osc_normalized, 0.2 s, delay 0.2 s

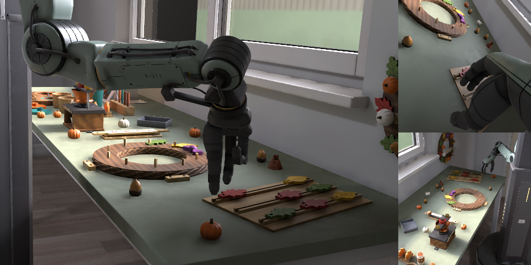R 420 219 86, 1 -2 -100, -48 87 -2, 59, tips 19 17 149, 30 95 150, 8 95 150, -13 48 79. Base. Camera 1035 -559 380, -64 74 -20, 75 66 5

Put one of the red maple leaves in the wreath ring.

[-0.087, 0.283, -0.001, -0.001, -0.002, 0.406, -0.02, 0.000, 0.000, 0.000, 0.000, 0.000, 0.000, 0.000, 0.000, 0.000, 0.000, 0.000, 0.000, 0.000, 0.000, 0.000]
